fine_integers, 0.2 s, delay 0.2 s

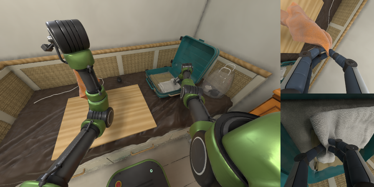R 729 -628 80, 29 24 -93, -7 97 23, 5, tips 0 -13 145, 12 9 146, -12 8 147. L 642 130 540, 71 16 -69, 58 42 69, 0, tips 0 9 146, 12 -7 147, -12 -5 147. Base. Head -18 46. Camera 111 -27 722, 66 -21 -72, -31 -95 0
72935,-62803,7980,-567,28205,3497,473,0,-1324,14503,1152,945,14564,-1152,774,14731,64181,13027,53963,12421,21146,7160,0,0,875,14618,1151,-659,14723,-1152,-502,14676,0,0,0,-3131,8031

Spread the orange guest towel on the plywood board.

72795,-63481,7997,-500,28257,3110,0,0,1493,12904,1151,-1183,13496,-1151,-1782,13326,64174,13046,53979,12428,21143,7172,0,0,-2282,12639,1151,1833,13340,-1152,1804,13371,-3,19,-4,-3127,8031
